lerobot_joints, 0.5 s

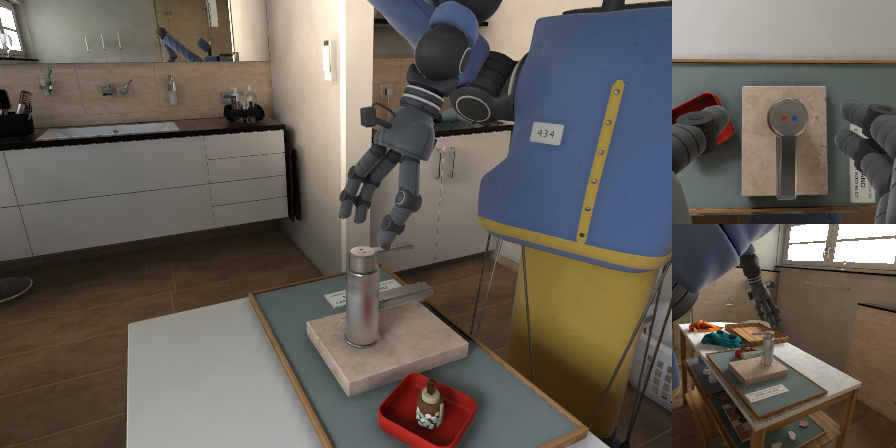R joints 138 25 -121 138 -70 4 -51, 600 -143 1001, 38 -18 -91, -42 -91 0, 96, tips 0 -60 177, 15 58 178, -15 59 178. Torso joints 566. Camera 1078 258 1231, -66 -66 -35, -70 71 -1
{"j1.pos": 137.7, "j2.pos": 25.1, "j3.pos": -120.9, "j4.pos": 138.0, "j5.pos": -70.4, "j6.pos": 4.4, "j7.pos": -50.9, "grip.pos": 63, "thumb_x.pos": 0.0, "thumb_y.pos": -60.1, "thumb_z.pos": 176.8, "index_x.pos": 15.2, "index_y.pos": 58.1, "index_z.pos": 178.2, "middle_x.pos": -15.2, "middle_y.pos": 58.7, "middle_z.pos": 178.3, "t1.pos": 565.7}

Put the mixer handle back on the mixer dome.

{"j1.pos": 144.8, "j2.pos": 10.9, "j3.pos": -118.0, "j4.pos": 135.8, "j5.pos": -76.2, "j6.pos": 11.1, "j7.pos": -32.0, "grip.pos": 66, "thumb_x.pos": 0.0, "thumb_y.pos": -62.2, "thumb_z.pos": 176.8, "index_x.pos": 15.2, "index_y.pos": 60.6, "index_z.pos": 178.0, "middle_x.pos": -15.2, "middle_y.pos": 61.0, "middle_z.pos": 178.2, "t1.pos": 566.2}
